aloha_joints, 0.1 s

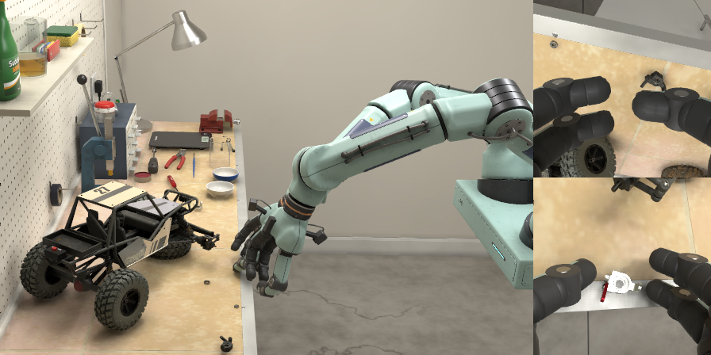R joints -34 79 -6 53 137 -56 -6, 813 106 29, 58 -22 -79, -10 -98 19, 45, tips 0 -34 177, 15 33 178, -15 33 178. L joints 21 44 13 72 -44 50 -86, 788 405 118, 38 -3 -93, -23 96 -13, 15, tips 0 20 159, 15 -18 160, -15 -18 160. Torso joints 575. Camera 874 1725 860, -7 -93 -36, -100 5 4
[0.360, 0.763, 0.232, 1.252, -0.766, 0.869, -1.510, 0.10, 0.000, 0.020, 0.159, 0.015, -0.018, 0.160, -0.015, -0.018, 0.160, -0.586, 1.375, -0.108, 0.926, 2.391, -0.983, -0.097, 0.29, 0.000, -0.034, 0.177, 0.015, 0.033, 0.178, -0.015, 0.033, 0.178, 0.575]

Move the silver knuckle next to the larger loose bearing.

[0.359, 0.764, 0.232, 1.251, -0.766, 0.870, -1.510, 0.10, 0.000, 0.020, 0.159, 0.015, -0.019, 0.160, -0.015, -0.019, 0.160, -0.585, 1.380, -0.109, 0.919, 2.395, -0.990, -0.092, 0.25, 0.000, -0.029, 0.176, 0.015, 0.029, 0.177, -0.015, 0.029, 0.177, 0.575]
